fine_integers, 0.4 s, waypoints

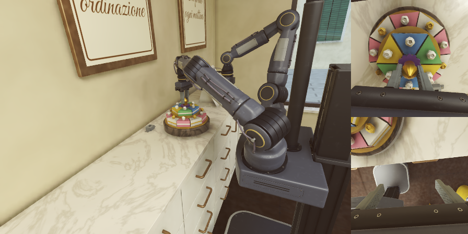R 311 -284 173, 0 0 -100, -2 -100 0, 110. L 524 -143 172, 0 1 -100, 19 98 1, 31. Base. Camera 43 817 516, 46 -80 -38, -88 -47 -8
31130,-28365,17271,-31394,251,-49,11000,52412,-14286,17228,-3006,-31250,-111,3066,0,0,0

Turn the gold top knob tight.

31125,-28372,17272,-31393,250,-51,11000,52325,-14217,17141,-982,-31344,-247,4966,8,10,-4
